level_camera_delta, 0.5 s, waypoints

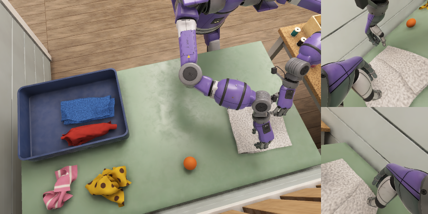R 446 947 230, -1 100 -1, 42 0 -91, 36, tips 15 21 124, 21 72 125, 4 72 125, -13 72 122. L 547 964 382, -6 100 -2, 7 2 100, 35, tips 15 -22 124, 21 -72 125, 4 -72 126, -12 -72 122. Base. Camera 1040, 1 93 37, 100 -1 0

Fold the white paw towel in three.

R491491500501499500499t500501500i500499500m500499500r500500500 L509494495502499493499t500500500i500500500m501500500 B500500500
